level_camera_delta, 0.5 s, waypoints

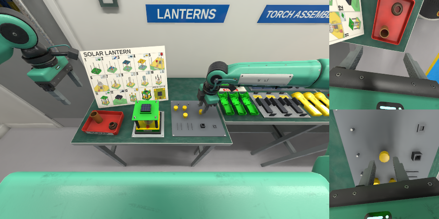R 201 455 366, 0 100 0, 16 0 -99, 38. L -360 298 317, 0 100 1, 1 1 -100, 90. Base. Head 0 52. Camera 514, 0 79 61, 100 0 0

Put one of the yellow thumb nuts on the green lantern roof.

R506529499500499500500 L501499499 B500500500
